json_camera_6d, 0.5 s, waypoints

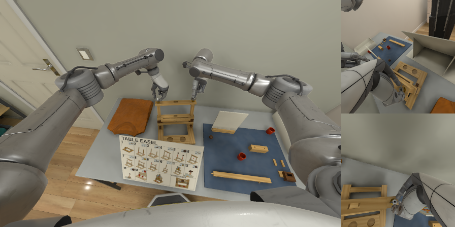R 144 -107 768, -22 89 40, 47 -26 84, 7, tips 16 34 134, 17 68 135, 7 47 81, -11 43 71. L -78 -93 755, -25 61 75, -87 -48 10, 8, tips 16 -33 134, 17 -67 135, 7 -47 80, -11 -43 71. Base. Camera 825, 0 -62 -79
{"right": {"position": [0.144, -0.107, 0.768], "rotation": [-0.853, -0.376, 0.363, 0.472, -0.256, 0.844], "gripper": 0.007, "thumb": [0.016, 0.034, 0.134], "index": [0.017, 0.068, 0.135], "middle": [0.007, 0.047, 0.081], "ring": [-0.011, 0.043, 0.071]}, "left": {"position": [-0.078, -0.093, 0.755], "rotation": [-0.425, 0.626, -0.654, -0.870, -0.483, 0.102], "gripper": 0.008, "thumb": [0.016, -0.033, 0.134], "index": [0.017, -0.067, 0.135], "middle": [0.007, -0.047, 0.080], "ring": [-0.011, -0.043, 0.071]}, "base": [0.000, 0.000, 0.000]}

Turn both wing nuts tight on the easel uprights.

{"right": {"position": [0.142, -0.116, 0.758], "rotation": [-0.792, 0.375, -0.482, -0.588, -0.255, 0.767], "gripper": 0.008, "thumb": [0.016, 0.033, 0.134], "index": [0.016, 0.068, 0.135], "middle": [0.006, 0.047, 0.080], "ring": [-0.011, 0.043, 0.071]}, "left": {"position": [-0.080, -0.104, 0.747], "rotation": [0.686, 0.455, -0.567, -0.703, 0.214, -0.678], "gripper": 0.008, "thumb": [0.016, -0.033, 0.134], "index": [0.017, -0.068, 0.136], "middle": [0.007, -0.047, 0.080], "ring": [-0.011, -0.044, 0.071]}, "base": [0.000, 0.000, 0.000]}
